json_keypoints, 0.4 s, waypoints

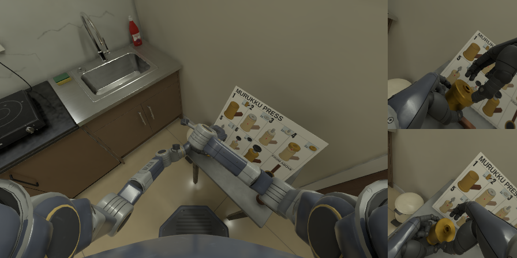R 449 -85 116, 0 0 -100, 76 -65 0, 61, tips 15 8 125, 23 84 126, 6 84 126, -10 40 66, -22 39 60. L 451 -79 47, -17 -95 -25, -98 17 0, 34, tips 15 -13 125, 16 -79 125, 6 -45 63, -10 -43 56, -22 -42 51. Base. Head 0 57. Camera 103 0 762, 54 0 -84, 0 -100 0
{"right": {"points": [449.2, -85.5, 235.8, 418.4, -59.0, 115.9, 479.8, -111.7, 115.7], "thumb": [14.6, 8.1, 124.7], "index": [23.4, 83.9, 125.5], "middle": [6.0, 84.1, 125.7], "ring": [-9.8, 40.0, 65.9], "little": [-21.7, 38.9, 59.9]}, "left": {"points": [471.2, 35.5, 77.1, 424.5, -74.1, 46.7, 477.8, -83.5, 46.7], "thumb": [15.4, -12.7, 124.6], "index": [15.8, -79.2, 125.2], "middle": [6.2, -44.6, 62.6], "ring": [-9.8, -43.0, 56.0], "little": [-21.9, -42.1, 50.7]}, "base": [0.0, 0.0, 0.000], "head": [0.001, 1.000]}

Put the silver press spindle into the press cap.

{"right": {"points": [446.9, -88.4, 237.8, 417.7, -81.6, 118.0, 474.7, -95.5, 117.7], "thumb": [14.7, 19.0, 124.7], "index": [23.4, 73.3, 125.5], "middle": [6.0, 73.0, 125.6], "ring": [-9.9, 40.2, 65.3], "little": [-21.5, 38.9, 59.5]}, "left": {"points": [471.0, 35.5, 77.2, 432.3, -75.6, 46.7, 470.4, -82.2, 46.8], "thumb": [17.9, -39.1, 120.4], "index": [18.0, -53.8, 119.4], "middle": [6.1, -44.6, 62.5], "ring": [-10.0, -42.9, 55.9], "little": [-21.2, -41.3, 51.4]}, "base": [0.0, 0.1, 0.000]}
